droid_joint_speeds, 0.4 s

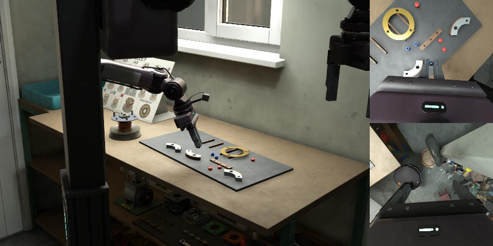R joints 147 4 125 116 31 36 148, 343 -496 1226, 0 0 -100, 0 -100 0, 110. L joints -36 10 11 110 -40 -47 6, 314 236 886, 34 -20 -92, -50 -87 0, 11. Torso joints 941. Base. Camera -236 -1201 1466, 31 90 -31, 94 -33 0

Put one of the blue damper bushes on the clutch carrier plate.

[0.00, 0.00, 0.00, 0.00, 0.00, 0.00, 0.00, 0.00, -0.17, -0.10, 0.66, 0.28, -0.54, -0.01, 0.69, 1.00, 0.000, 0.000, 0.000, 0.000]
